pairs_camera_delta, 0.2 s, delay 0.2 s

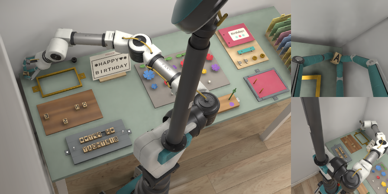R -573 -122 1805, -67 27 69, 5 -91 41, 13, tips 0 -24 201, 6 4 200, -6 4 200. Base. Camera 1572, 11 -50 -86

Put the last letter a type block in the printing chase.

position x=+0 y=+0 z=+0 grip=-13 thumb thumb_x=+0 thumb_y=+4 thumb_z=-1 index index_x=-2 index_y=-4 index_z=+0 middle middle_x=+0 middle_y=-3 middle_z=-1 | base forward=+0 left=+0 turn_left=+0.0
